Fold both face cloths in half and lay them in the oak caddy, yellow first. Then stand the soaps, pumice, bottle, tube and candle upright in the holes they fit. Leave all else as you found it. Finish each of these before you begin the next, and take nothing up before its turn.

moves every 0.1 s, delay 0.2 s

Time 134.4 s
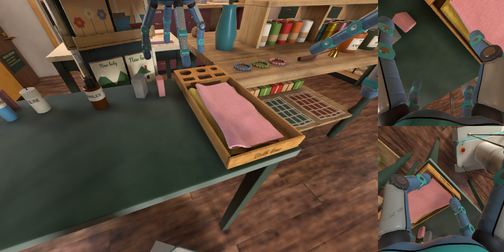C543 R558521291499600500408499462044t500471623i596500609m500528623r405500610e624454261 L492526335500600500594500534114t500563625i578500620m500436626r426500624e423474314 E513543

hold
B502500495
Lr499500500 B509500482
B517499464
R502500501 L502499501 B524498448
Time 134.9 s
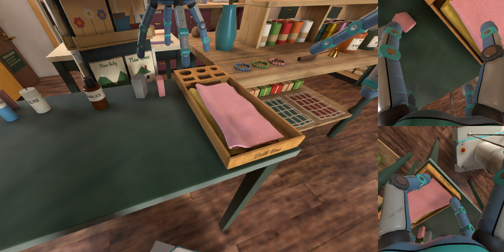C543 R558521291499600500408499462044t500471623i596500609m500528623r405500610e624454261 L492526335500600500594500534126t500573623i573500623m500427623r428500623e423474314 E513543

L503499501499501500500 B528497442
L501499500 B529495444
R500499499 L500499499500500500500 B526493458
B520491480
B512489501
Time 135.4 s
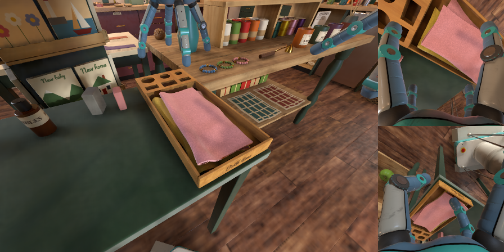C543 R559521291499600500408500462044t500471623i596500609m500528623r405500610e624454261 L492526335500600499594500533126t500573623i573500623m500427623r427500623e423474314 E513543

R497497498 L497498497
hold
hold
hold
hold
